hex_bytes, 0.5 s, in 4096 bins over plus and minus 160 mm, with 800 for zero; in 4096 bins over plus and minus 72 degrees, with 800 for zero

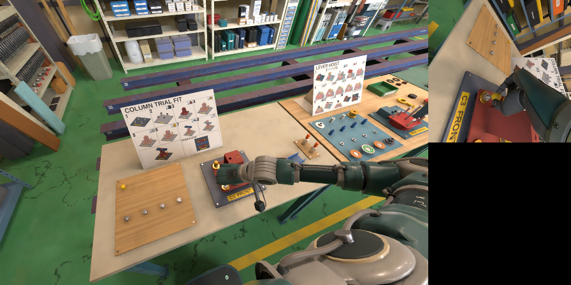R 44 606 314, -1 92 38, -100 -1 0, 5, tips 16 32 124, 16 60 125, 7 45 63, -10 42 56, -22 42 51. Base. Head -20 49. Camera 1557, 0 76 65, 100 0 0

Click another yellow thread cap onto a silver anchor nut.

83F7F78837EC7F8807FFF800800800800800800800800800800800800800800800800800800800800
